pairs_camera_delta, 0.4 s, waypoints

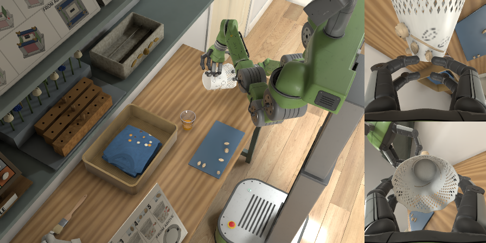R 227 -226 2028, -89 23 -40, -41 -3 91, 112, tips 18 -64 147, 18 64 147, -18 64 147, -18 -62 147. L 120 -235 1944, -34 68 65, 38 73 -57, 21, tips 18 18 130, 18 -18 131, -18 -18 131, -18 18 131. Base. Camera 1606, 3 -62 -78

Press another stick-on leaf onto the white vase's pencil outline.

R: position x=+0 y=+0 z=+0 rotation rx=+0.3 ry=-0.1 rz=+0.1 grip=-15 thumb thumb_x=-1 thumb_y=+27 thumb_z=+3 index index_x=+1 index_y=-41 index_z=+1 middle middle_x=+1 middle_y=-43 middle_z=+1 ring ring_x=+1 ring_y=+37 ring_z=+1 | L: position x=-3 y=-6 z=-4 rotation rx=-0.3 ry=-0.3 rz=-0.3 thumb thumb_x=+0 thumb_y=+0 thumb_z=+0 index index_x=+0 index_y=+0 index_z=+0 middle middle_x=+0 middle_y=+0 middle_z=+0 ring ring_x=+0 ring_y=+0 ring_z=+0 | base forward=+0 left=+1 turn_left=+0.0
